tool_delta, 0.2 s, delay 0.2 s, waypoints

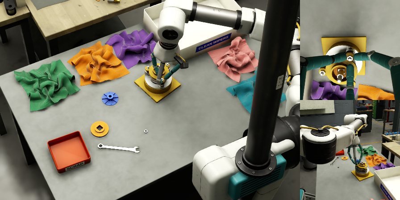R 120 1372 1050, -2 100 9, -98 0 -19, 15, tips 0 -14 199, 12 7 200, -12 7 200. Base. Camera 1468, 5 82 57, 100 -6 0

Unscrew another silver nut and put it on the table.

R500500503500500504501t500500500i500500499m500500499 B500500500
